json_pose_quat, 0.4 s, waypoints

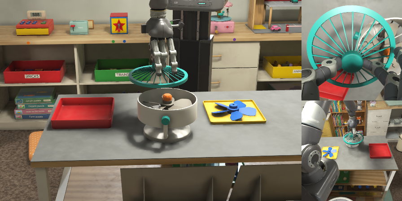R 685 16 235, 1 0 -100, 84 55 1, 38, tips 0 -31 175, 30 95 176, 0 30 178, -30 95 176. Base. Camera 2265 425 747, -89 -25 -38, -27 96 -1
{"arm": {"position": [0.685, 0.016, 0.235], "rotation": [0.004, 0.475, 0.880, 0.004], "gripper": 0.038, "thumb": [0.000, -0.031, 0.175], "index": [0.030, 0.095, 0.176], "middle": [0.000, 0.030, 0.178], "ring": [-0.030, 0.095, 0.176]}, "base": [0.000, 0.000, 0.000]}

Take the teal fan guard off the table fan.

{"arm": {"position": [0.583, -0.041, 0.211], "rotation": [0.000, 0.646, 0.763, -0.001], "gripper": 0.023, "thumb": [0.000, 0.008, 0.157], "middle": [0.000, -0.027, 0.145]}}
